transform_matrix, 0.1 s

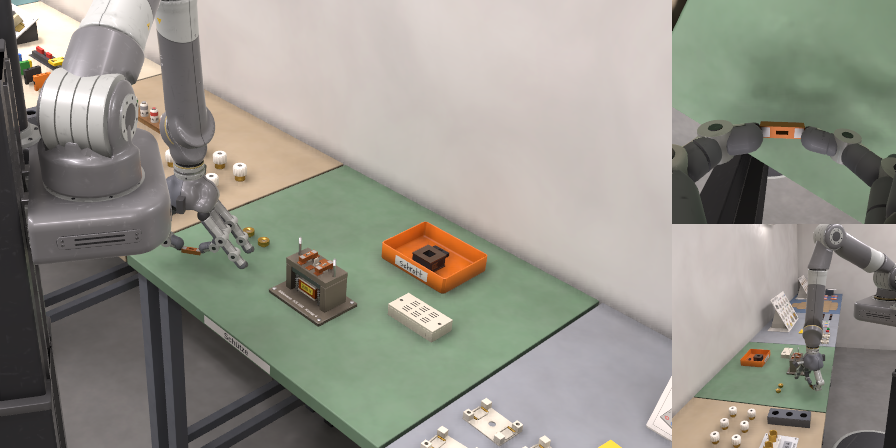R 239 366 44, 0 0 -100, 91 -42 0, 32, tips 0 -30 158, 30 111 168, 0 25 160, -30 113 167. Base. Camera 62 -1297 1123, 24 82 -52, 97 -25 4
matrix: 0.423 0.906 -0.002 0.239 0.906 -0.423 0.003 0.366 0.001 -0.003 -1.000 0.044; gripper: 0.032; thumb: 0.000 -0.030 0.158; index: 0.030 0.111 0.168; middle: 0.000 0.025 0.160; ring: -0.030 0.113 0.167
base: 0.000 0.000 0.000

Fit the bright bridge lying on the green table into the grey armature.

matrix: 0.411 0.912 -0.002 0.243 0.912 -0.411 0.003 0.365 0.002 -0.002 -1.000 0.096; gripper: 0.017; thumb: 0.000 -0.025 0.156; index: 0.030 0.104 0.173; middle: 0.000 0.017 0.157; ring: -0.030 0.109 0.169
